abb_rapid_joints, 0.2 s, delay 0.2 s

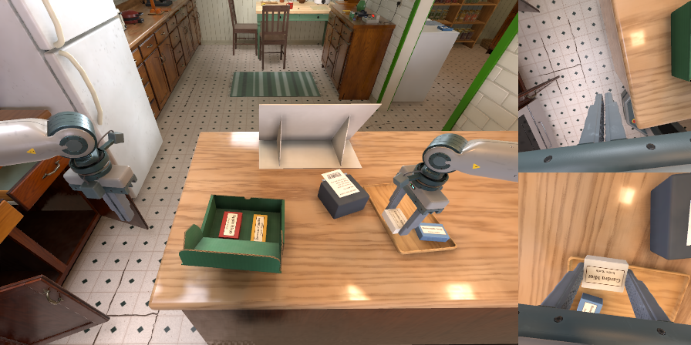R joints 95 58 -115 106 -94 69 -52, 563 -378 71, 1 0 -100, 98 18 1, 69. L joints 100 69 -110 123 -93 79 52, 480 381 143, 0 0 -100, -3 -100 0, 4. Torso joints 847. Base. Camera 136 5 661, 71 5 -70, 7 -100 0
T_ROB_R: MoveAbsJ [94.6,58.0,-115.1,105.6,-93.9,68.5,-52.4], vmax, fine, tool0;
T_ROB_R: g_MoveTo 68.7;
T_ROB_L: MoveAbsJ [99.8,68.7,-109.8,122.7,-93.2,79.1,52.2], vmax, fine, tool0;
T_ROB_L: g_MoveTo 4.0;
Set_torso [846.7];
Set_base [0.0,0.0,0.0];

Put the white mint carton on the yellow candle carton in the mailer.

T_ROB_R: MoveAbsJ [98.0,46.8,-113.2,112.3,-91.8,71.4,-32.0], vmax, fine, tool0;
T_ROB_R: g_MoveTo 67.2;
T_ROB_L: MoveAbsJ [100.2,68.8,-109.6,122.8,-92.8,79.5,52.1], vmax, fine, tool0;
T_ROB_L: g_MoveTo 7.0;
Set_torso [842.6];
